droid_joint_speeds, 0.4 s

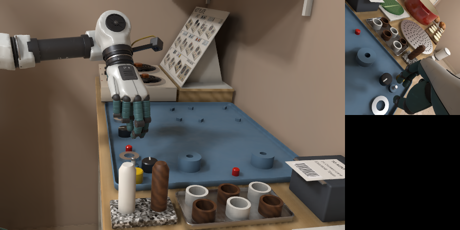R joints 11 53 79 14 -92 84, 371 -669 89, -1 0 -100, -8 -100 0, 25, tips 15 27 124, 24 67 126, 6 67 125, -10 40 66, -21 39 59. Torso joints 423. Base. Camera 31 -1315 369, 53 78 -32, 84 -54 6

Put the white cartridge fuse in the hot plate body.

[0.07, -0.05, -0.26, -0.06, 0.10, 0.05, 0.73, 0.000, 0.000, 0.000, 0.000, 0.000, 0.000, 0.000, 0.000, 0.000, 0.000, 0.000, 0.000, 0.000, 0.000, 0.000, 0.000, 0.000, 0.000, 0.000]
